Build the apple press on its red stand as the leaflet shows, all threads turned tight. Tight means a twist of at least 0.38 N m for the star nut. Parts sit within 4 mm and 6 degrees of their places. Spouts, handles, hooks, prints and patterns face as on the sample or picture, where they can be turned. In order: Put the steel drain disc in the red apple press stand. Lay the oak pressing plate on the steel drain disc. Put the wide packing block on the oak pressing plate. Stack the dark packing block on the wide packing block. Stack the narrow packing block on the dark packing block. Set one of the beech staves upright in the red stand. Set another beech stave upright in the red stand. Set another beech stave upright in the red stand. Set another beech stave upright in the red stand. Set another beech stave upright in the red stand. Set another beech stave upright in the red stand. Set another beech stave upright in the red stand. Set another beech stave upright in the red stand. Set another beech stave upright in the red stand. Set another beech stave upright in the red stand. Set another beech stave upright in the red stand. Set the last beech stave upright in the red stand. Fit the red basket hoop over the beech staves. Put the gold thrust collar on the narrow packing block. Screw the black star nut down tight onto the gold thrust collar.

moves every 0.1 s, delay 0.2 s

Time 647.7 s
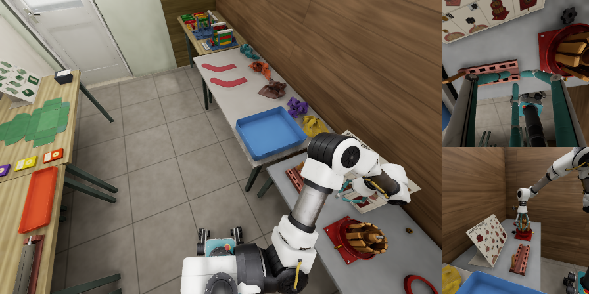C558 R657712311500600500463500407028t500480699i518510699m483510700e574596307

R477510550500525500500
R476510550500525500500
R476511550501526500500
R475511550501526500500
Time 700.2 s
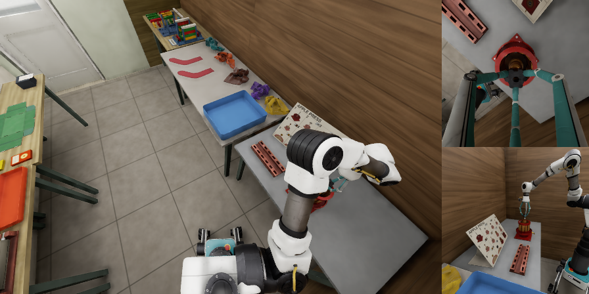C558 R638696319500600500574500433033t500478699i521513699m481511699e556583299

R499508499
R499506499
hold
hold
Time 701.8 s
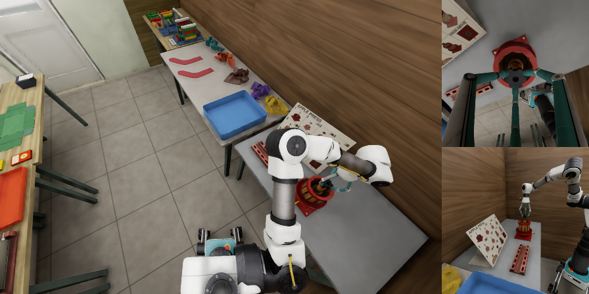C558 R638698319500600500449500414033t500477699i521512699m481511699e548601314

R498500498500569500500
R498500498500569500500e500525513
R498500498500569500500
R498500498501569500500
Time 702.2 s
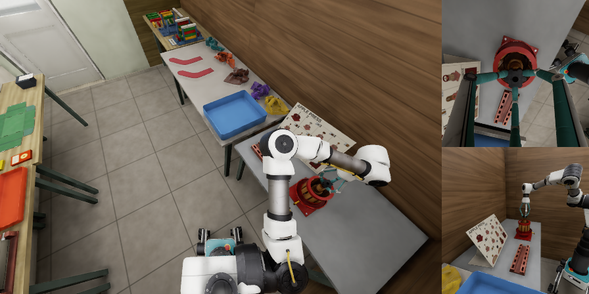C558 R638699319500600500401500486033t500477699i521512699m481510699e545612321

R497500498501569500500
R497500498501569500500i471481487m531483487
R497500498500569501500e505521508
R497500498500569501500
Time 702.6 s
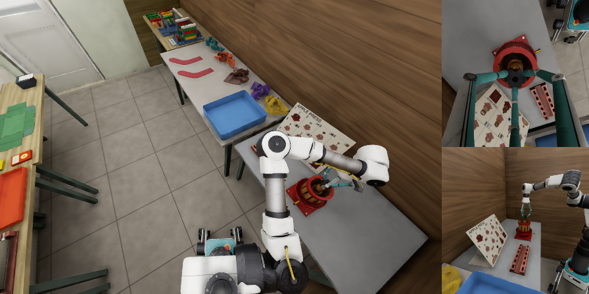C558 R638699319501600500421500561033t500477699i520512698m480510699e544621325

R497500498500569501500
R496500498501569501500
R496500498501569500500e507519505
R497500498501569500500e506518505
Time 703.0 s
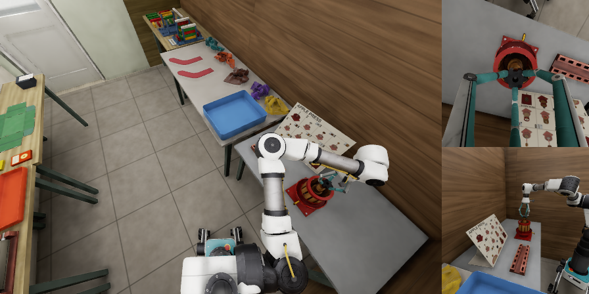C558 R638699319501600500489500599033t500477699i520512698m480511699e544628327

R497500499500569501500
R497500499501569501500
R497500499501565501500e507517504
R497500499501547500500m530480486
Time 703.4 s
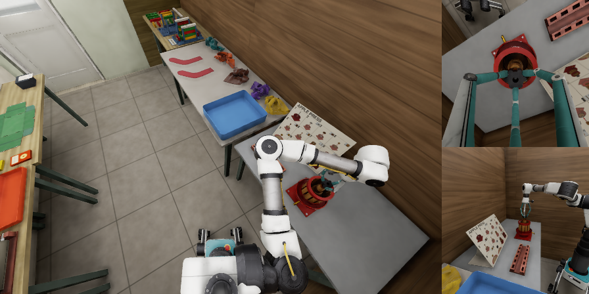C558 R638698318501600500563500578033t500477699i520511698m481512700e545634329

R497500499
hold
hold
hold
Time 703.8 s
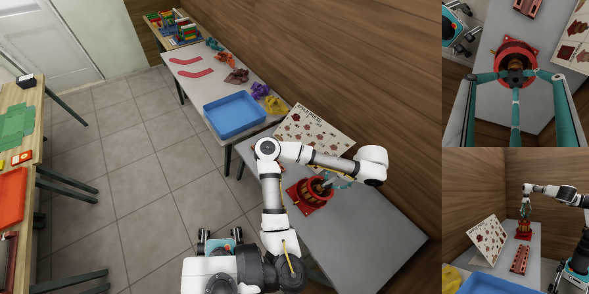C558 R638699318501600500593499537033t500477699i521512698m481512700e545638330

R497500499500500501500
hold
hold
hold
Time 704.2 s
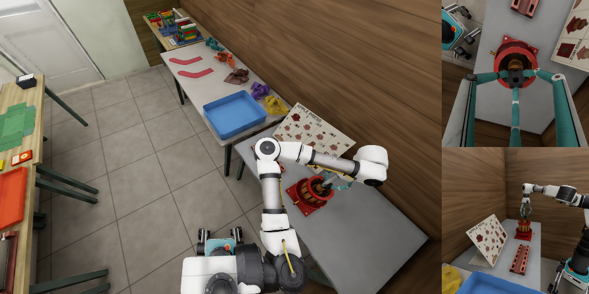C558 R638699318500600500593500536033t500478699i520512698m481512700e545638330

R498500499500500500500i470482487m530478486
hold
hold
hold
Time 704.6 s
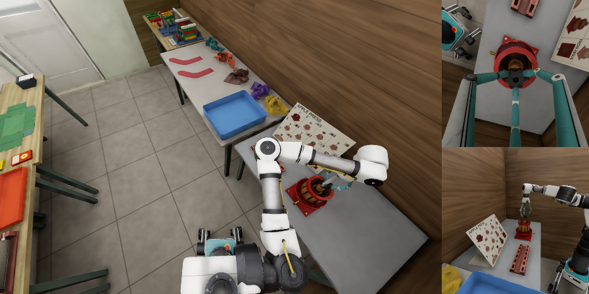C558 R638699318501600500593500536033t500477699i520513698m480511700e545638330

Rt500514496i482488493m519488493
Rt500502499i497498499m504498499
Rt500499500i501500500m500501500
Rt500498500i501500500m499500500
Rt500498500i502500500m499500500
Rt500498500i502501500m499500500
Rt500493500i507503500m493504499
Rt500491500i509504500m490506499
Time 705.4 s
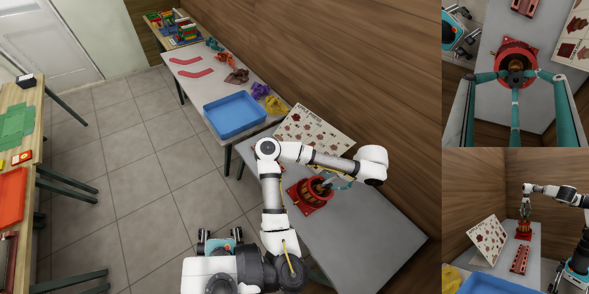C558 R638699318500600500593500536039t500475699i522515699m477512700e546638330

Ri506502500m492505499
Rm498502500
R499500499500492500500
R499500499500472500500i500500501
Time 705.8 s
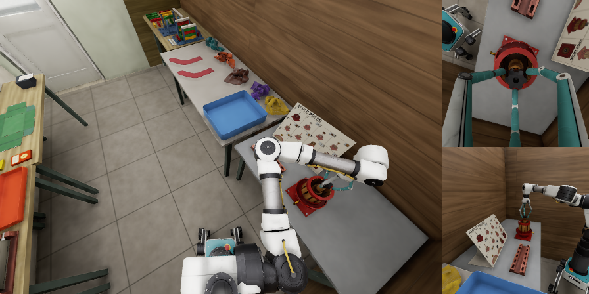C558 R638699318500600500593500536058t500466699i530518699m468518699e546638330

R498500499500453500500
R498500499500440500500
R498500499500436500500
R499500499500434500500e501481496
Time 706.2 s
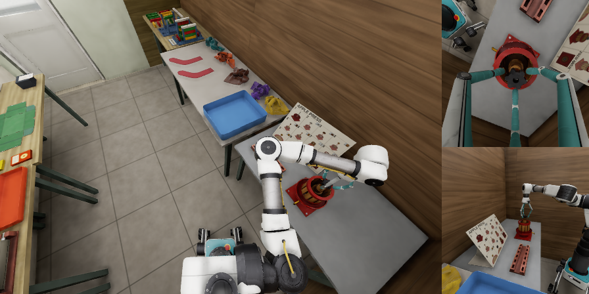C558 R638699318500600500576500565057t500466699i530518700m469517699e546635329

R499500499500434500500
R499500499500434499500
R499500499500434499500
R499500499500434500500e503480494
